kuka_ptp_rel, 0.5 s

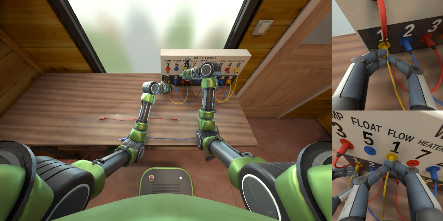R joints -2 29 110 40 -96 69, 720 -123 172, 84 7 -54, 25 -93 26, 0, tips 0 -4 144, 12 0 144, -12 9 147. L joints -16 21 100 36 -71 70, 718 -12 68, 84 -13 -53, -24 -96 -14, 0, tips 0 7 144, 12 -10 146, -12 -7 146. Torso joints 445. Base. Head 0 56. Camera 105 0 638, 55 0 -83, 0 -100 0

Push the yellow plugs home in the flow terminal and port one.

R: PTP_REL {A1 0.05, A2 0.48, A3 -1.43, A4 -0.01, A5 0.58, A6 -0.52}
R: GRIP(0.5)
L: PTP_REL {A1 0.65, A2 3.05, A3 -5.09, A4 0.89, A5 1.18, A6 -1.65}
L: GRIP(0.2)
SET_base({forward -0.9, left 0.1, turn_left 0.03})
